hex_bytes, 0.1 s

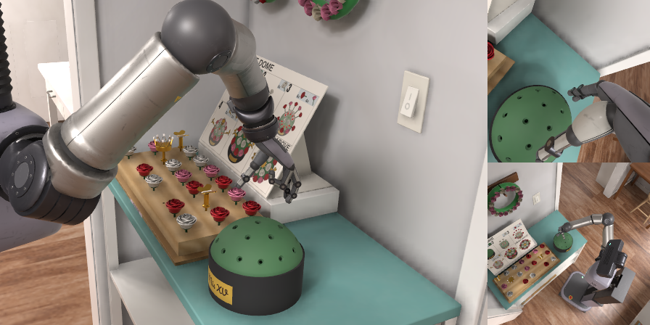R 53 460 963, -30 95 -5, 94 31 15, 81, tips 13 -11 103, 20 89 104, 5 90 105, -8 34 56. Base. Camera 1503, 1 39 92, 100 -3 0

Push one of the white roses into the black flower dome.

8077FB80A8008008000008018278078077E87FE8007E77FF800800800800800800
